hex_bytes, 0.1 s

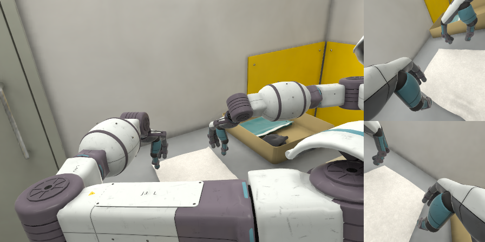R 109 614 975, 0 100 -1, -41 1 91, 49, tips 21 23 153, 30 93 155, 6 93 155. L -141 607 905, 1 100 0, -25 0 -97, 51, tips 22 -22 153, 29 -94 155, 5 -94 154. Base. Camera 704, -4 44 90, 100 8 0

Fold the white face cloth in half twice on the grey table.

7F78997FF80B80880D95A8008008008008008008008008007D379A7FF80280470D927800800800800800800800800800800800800
